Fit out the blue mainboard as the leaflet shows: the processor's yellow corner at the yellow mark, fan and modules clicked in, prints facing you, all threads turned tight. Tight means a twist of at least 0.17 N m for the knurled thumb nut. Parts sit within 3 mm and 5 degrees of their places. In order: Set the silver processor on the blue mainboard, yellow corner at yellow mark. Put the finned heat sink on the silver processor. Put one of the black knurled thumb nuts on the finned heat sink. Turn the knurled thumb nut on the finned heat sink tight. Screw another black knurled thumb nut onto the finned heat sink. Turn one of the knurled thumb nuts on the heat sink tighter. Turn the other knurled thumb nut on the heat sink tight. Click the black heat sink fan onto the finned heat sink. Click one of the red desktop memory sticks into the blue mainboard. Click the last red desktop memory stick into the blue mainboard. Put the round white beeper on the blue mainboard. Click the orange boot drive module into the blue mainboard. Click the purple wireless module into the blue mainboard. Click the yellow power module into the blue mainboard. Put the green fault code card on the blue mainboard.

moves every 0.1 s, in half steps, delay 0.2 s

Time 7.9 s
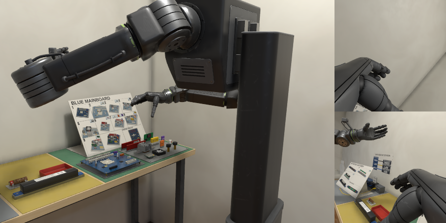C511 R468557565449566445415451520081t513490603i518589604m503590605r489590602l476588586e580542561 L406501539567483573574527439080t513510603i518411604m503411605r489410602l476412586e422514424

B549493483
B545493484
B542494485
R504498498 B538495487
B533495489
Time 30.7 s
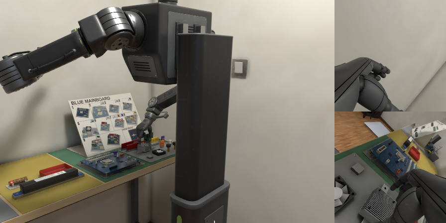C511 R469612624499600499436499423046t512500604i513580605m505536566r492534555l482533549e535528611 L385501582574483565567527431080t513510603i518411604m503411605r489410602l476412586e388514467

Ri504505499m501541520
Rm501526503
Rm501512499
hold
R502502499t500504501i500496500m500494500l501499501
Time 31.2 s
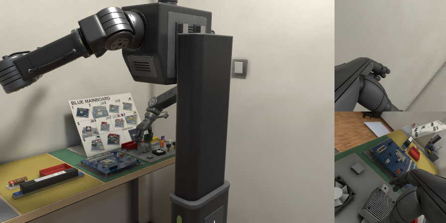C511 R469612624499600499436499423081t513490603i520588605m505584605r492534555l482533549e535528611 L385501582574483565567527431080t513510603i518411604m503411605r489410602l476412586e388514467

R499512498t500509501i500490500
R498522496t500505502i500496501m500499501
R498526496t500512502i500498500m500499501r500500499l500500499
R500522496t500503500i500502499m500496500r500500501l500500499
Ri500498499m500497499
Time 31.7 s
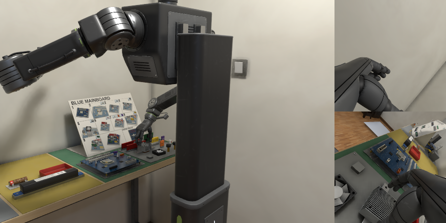C511 R469614624499600499436499423073t513496605i520581606m505584606r492534555l483533550e533530610 L385501582574483565567527431080t513510603i518411604m503411605r489410602l476412586e388514467

Rt500499499m500496499r500500501
Ri500501500
Rt500509501i500496501m500494500r500500498l500500499
Rt500502500i500496500m500496500r499500500l500500501
Rt500503499i500497499m500495500l500500501
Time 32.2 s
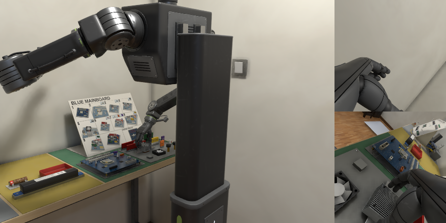C511 R469616624499600499436499423065t513502605i520580606m505578605r492534555l482533549e532531610 L385501582574483565567527431080t513510603i518411604m503411605r489410602l476412586e388514467

Rt500500499i500498499m500495500r500500501
Rt500502500i500496500m500495501
Rt500505500i500494500m500495500
Ri500494500m500495500
Ri500495500m500500499
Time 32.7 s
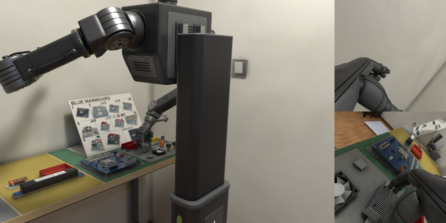C511 R469616624499600499436499423053t513506605i520573605m505571606r492534556l482533550e532531610 L385501582574483565567527431080t513510603i518411604m503411605r489410602l476412586e388514467

Rt500499500i500495500m500501500
Rt500505500i500498500m500497500
Rt500515499i500494500m500492499r500500498l500500498
Rt501525496i499490499m500488497
Rt502526495i499488498m500488497r500500497l501500498
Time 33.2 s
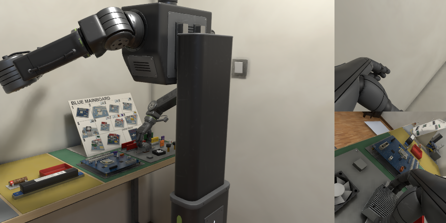C511 R469616624499600499436499423049t513508605i520569605m505569605r492534556l482533550e532531610 L385501582574483565567527431080t513510603i518411604m503411605r489410602l476412586e388514467

Ri499487498m500487497l501501498
Rt502525495r500500498
Rr500500498l500500498
Rr500500498l500500498
hold
Rm499487497r500500498l500500498
R498484496
R496466491e515480515
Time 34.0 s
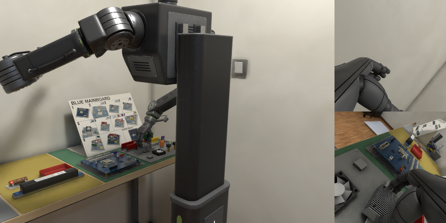C511 R469617624499600499436499423047t513509605i520569605m506569605r492534551l482533545e532531610 L385501582574483565567527431080t513510603i518411604m503411605r489410602l476412586e388514467

R480448474r500501498l500501499
R463438449501502502500
R444440426
R432448409
R427460403500502500500r499501499l500501499
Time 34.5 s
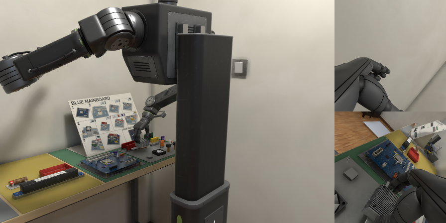C511 R463607617499600500435499424047t513509605i520569605m505568605r492535548l482534544e536527613 L385501582574483565567527431080t513510603i518411604m503411605r489410602l476412586e388514467

R424468400
R423476398498502501500e449510494
R421480397
R421486397499502503500
R422492396
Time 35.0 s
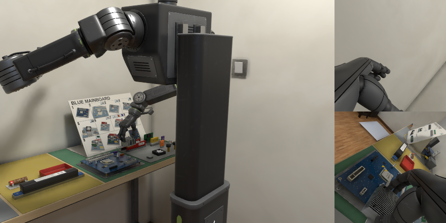C511 R447601597499600500434500425047t513509605i520569605m505568605r491536547l482535543e529528612 L384501582574483565567527431080t513510603i518411604m503411605r489410602l476412586e388514467

R427500401501502502500
R432508409
R451518432500502500500
R470526456
R486522478
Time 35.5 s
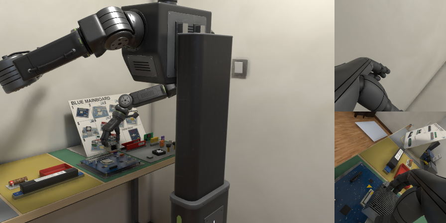C511 R432602577499600500433500425047t513509605i520569605m505568605r491536547l482535543e515533606 L384501582574483565567527431080t513510603i518411604m503411605r489410602l476412586e388514467

hold
hold
hold
hold
hold
hold
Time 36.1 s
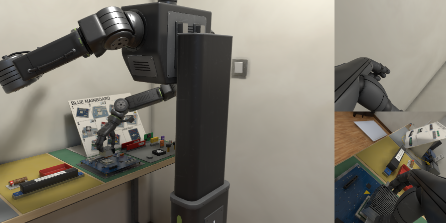C511 R430605574499600500433499426047t513509605i520569605m505568605r491536547l482535543e513535604 L384501582574483565567527431080t513510603i518411604m503411605r489410602l476412586e388514467

R504498500
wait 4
R501498497
R501500497500498500500
R501504497
R501508497
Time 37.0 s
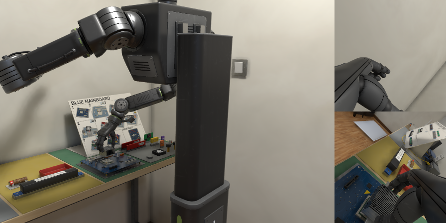C511 R430606574499600500433499426047t513509605i520569605m505568605r491536547l482535543e513535604 L384501582574483565567527431080t513510603i518411604m503411605r489410602l476412586e388514467

R502510499
R502510499
R502510499
R502510499
R502510499
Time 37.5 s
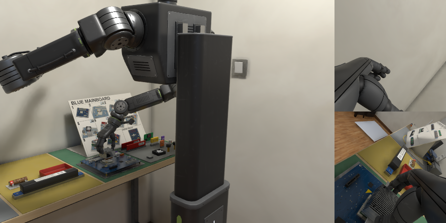C511 R430608574499600500434499425047t513509605i520569605m505568605r491536547l482535543e512536602 L384501582574483565567527431080t513510603i518411604m503411605r489410602l476412586e388514467

R502510499
R501510497
R502510499
R502508499
hold
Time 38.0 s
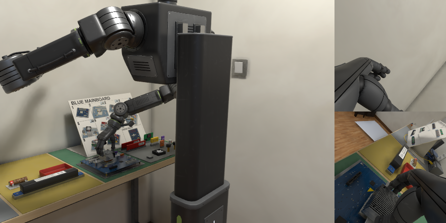C511 R430611574499600500434499425047t513509605i520569605m505568605r491536547l482535543e511537601 L384501582574483565567527431080t513510603i518411604m503411605r489410602l476412586e388514467

hold
hold
R502498499
hold
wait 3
R502498499
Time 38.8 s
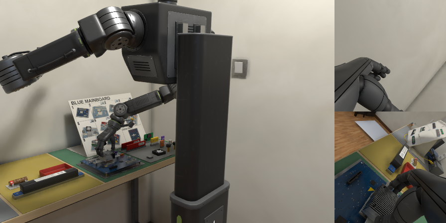C511 R430611574499600500434499425048t513509605i519569605m505569605r491536547l482535543e511537601 L384501582574483565567527431080t513510603i518411604m503411605r489410602l476412586e388514467

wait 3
Rt500514499i499493500m500493499
R504500498t500501500i500499500m500499500
R504502498t500499500i500501500m500501500
Rt500499500i500502500m500502500
Rt500499500i500502500m500502500
Rt500498500i500503500m500502500
Rt500494500i500506500m500506500r500499502l500500501
Rt500495500i500504500m500505500r500499503l500498504
R502498499t500497500m500503500l500499503
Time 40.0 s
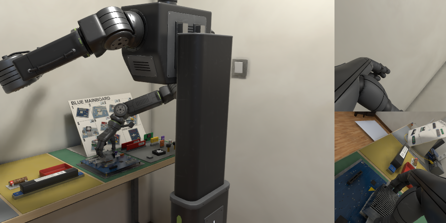C511 R430611574499600500434499425056t513505605i520573605m505573605r491535548l482535543e511537601 L384501582574483565567527431080t513510603i518411604m503411605r489410602l476412586e388514467

Rr500499505l501498505
Rt500501500
Rr500500504l501499503
Rr500500502
R502498499r500500502l500500501
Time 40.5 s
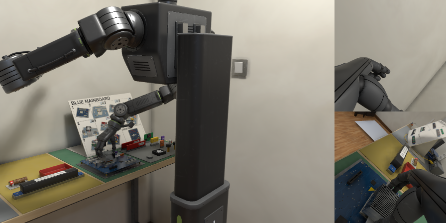C511 R430611574499600500434499425061t513503605i520575605m505576605r491534554l482533549e511537601 L384501582574483565567527431080t513510603i518411604m503411605r489410602l476412586e388514467

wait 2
R504480500t500504500i500495500m500495500
R509464505t500510500i500489500m500489500
R528452519500504500500t500511500i500488500m500488500
R553454536500508500500t500511500i500495500m500495500
R578462555500510500500t500503500i500495500m500495500
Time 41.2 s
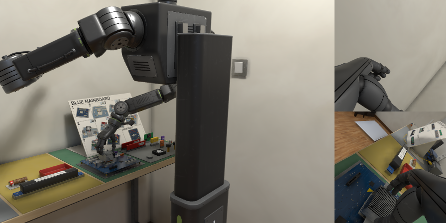C511 R431607575499600500433499425044t513510605i520566605m505567605r491534556l482533550e514536603 L384501582574483565567527431080t513510603i518411604m503411605r489410602l476412586e388514467

R597472567500510500500t500503500
R606480574497510499500i500498500m500498500
R609486575497510499500t500510498i500495499m500495498r500500498l500500499
R609494575499510498500t500502500i500499500m500498500r501500500l501500500
R608498578499510498500m500500501
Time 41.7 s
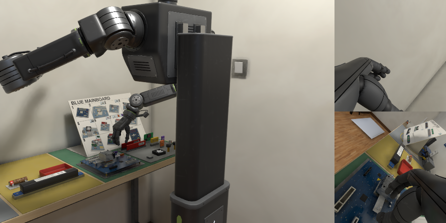C511 R450601589499600500428499431032t513517604i520561605m505562605r491534555l482533550e534529611 L385501582574483565567527431080t513510603i518411604m503411605r489410602l476412586e388514467

R610502577499510498500m500502501r500500501l500500501
R608502578500510500500t500498500i500501500e576452509
R609506575500510500500
R607510576500510500500
R607516576499510498500
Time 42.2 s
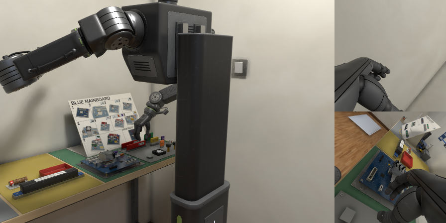C511 R472601605499600500423499436032t513517604i520561605m505562605r492534555l482533550e552519613 L385501582574483565567527431080t513510603i518411604m503411605r489410602l476412586e388514467

R606520574499510498500
R601526572501512497500
R593534564502512499500
R571538548502510499500
R548538531500508500500
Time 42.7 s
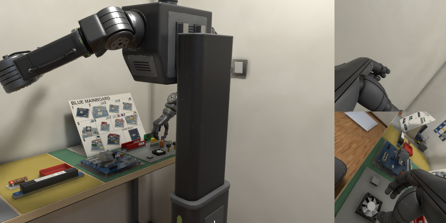C511 R494606621499600499418499443032t513517604i520561605m505562605r492534556l482533550e562514611 L385501582574483565567527431080t513510603i518411604m503411605r489410602l476412586e388514467

R524526516
hold
R504504498502500499500
R501500497
hold
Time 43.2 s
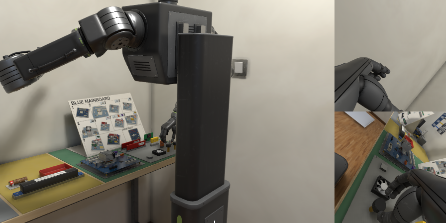C511 R500611625499600499416499446032t513517604i520561605m505562605r492534556l482533550e562517610 L385501582574483565567527431080t513510603i518411604m503411605r489410602l476412586e388514467

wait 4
R498498496
hold
hold
hold
R503510497
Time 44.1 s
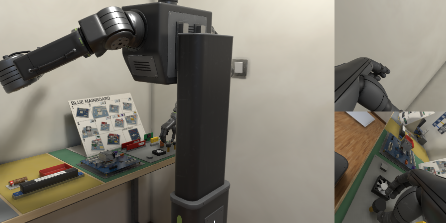C511 R500611625499600500416499445032t513517604i520561605m505562605r492534556l482533550e562517610 L385501582574483565567527431080t513510603i518411604m503411605r489410602l476412586e388514467

R504522494
R504528494
R500526496
R501516497
hold
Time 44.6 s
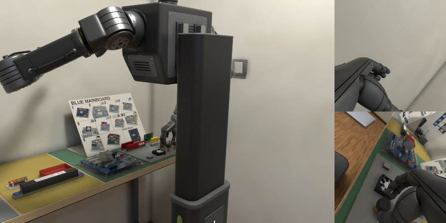C511 R500615625499600499416499445032t513517604i520561605m505562605r492534556l482533550e561520609 L385501582574483565567527431080t513510603i518411604m503411605r489410602l476412586e388514467

hold
Rt500503500i500498500m500497500
Rt500505500i500496500m500495500
Ri500496500m500495500
Rt500504500i500496500m500495500
Rt500504500i500496500m500495500
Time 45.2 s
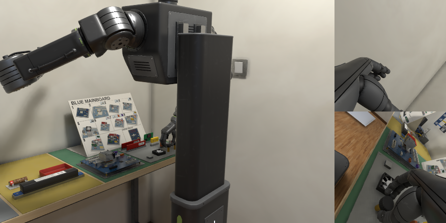C511 R500616624499600499416499445026t513520604i520559605m505558605r492534556l482533550e560521608 L385501582574483565567527431080t513510603i518411604m503411605r489410602l476412586e388514467

Rt500499500i500496500m500497500
Ri500496500m500500499
Ri500495500
Rt500503500i500500499m500498500
Rt500508498i500499499m500496499r500500499l501500499
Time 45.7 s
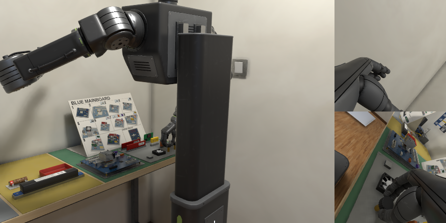C511 R500616624499600499416499445022t513520605i520554605m505555605r492534556l482533550e560521608 L385501582574483565567527431080t513510603i518411604m503411605r489410602l476412586e388514467

Rt501510498i499498499m500495499r500500497l501500498
Rt501508499
Rt501508498i499496499m500495498l501500498
Rt500509498i500495499r500500498l501500498
Rm500494498r500500498
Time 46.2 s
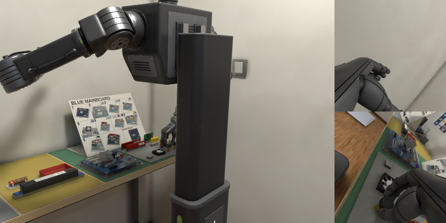C511 R500616624499600499416499445020t513522605i520554605m505555605r492534553l482533548e560521608 L385501582574483565567527431080t513510603i518411604m503411605r489410602l476412586e388514467

Rt500510498r500500498l500500498
Rr500500498l500500498
Rr500500498
Rt501511497r500500498l500501498
R498488496500502500500r500501498
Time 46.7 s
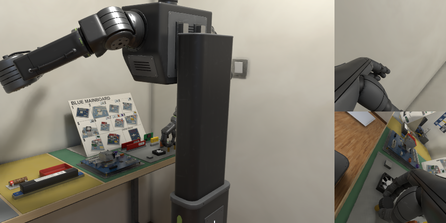C511 R500616624499600499416499445019t513522605i520553605m505554605r492534550l483533545e560521608 L385501582574483565567527431080t513510603i518411604m503411605r489410602l476412586e388514467

R495468493
R479448483500504500500t501511497i499495498m500493497l500501499e513460516
R454436463500506500500r500501499e509456520
R428436444500508500500
R411440430500508500500t501513496l500501499
R401448423501508502500r499501499
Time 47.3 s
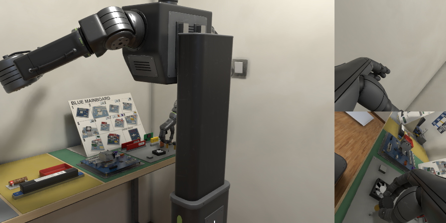C511 R495608621500600500415500448019t513522604i520553605m506554605r492535548l482534543e562514611 L385501582574483565567527431080t513510603i518411604m503411605r489410602l476412586e388514467

R397456418499508503500i499495499
R396464416499508503500
R394470415498508501500
R394474415498508501500
R392476416500508500500
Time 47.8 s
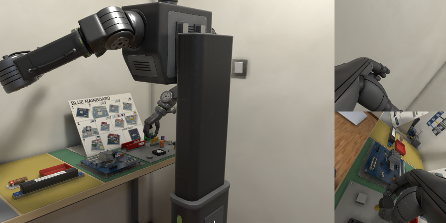C511 R474599605500600500412500453019t513523604i520553605m506554605r491536547l482535542e555516614 L385501582574483565567527431080t513510603i518411604m503411605r489410602l476412586e388514467

R393480418500508500500
R392484416501508502500
R394488415501508502500
R394492415501508502500
R394498417500508500500
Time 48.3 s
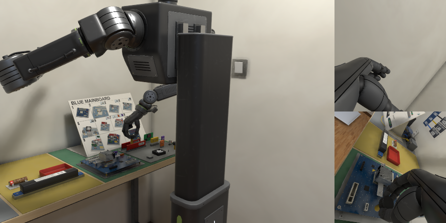C511 R451595588500600500410500457019t513523604i520553605m506554605r491536547l482535542e539528611 L385501582574483565567527431080t513510603i518411604m503411605r489410602l476412586e388514467

R394504415500510500500
R397514418501510502500e396546447
R401526423501510502500t502512497i499494498m499492497e400542441
R421538438501508502500
R449546459
